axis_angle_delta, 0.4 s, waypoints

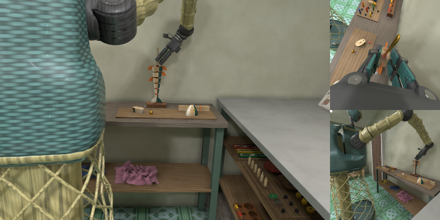R 855 -402 284, 0 63 -78, 100 -1 -1, 26. Base. Camera -826 -316 463, 96 -7 -28, -6 -100 3

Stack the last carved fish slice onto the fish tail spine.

position: -3.6 -4.1 0.4; rotation: -0.41 -0.56 -0.72 0.4; gripper: 4.2
base: 0.0 0.0 0.0
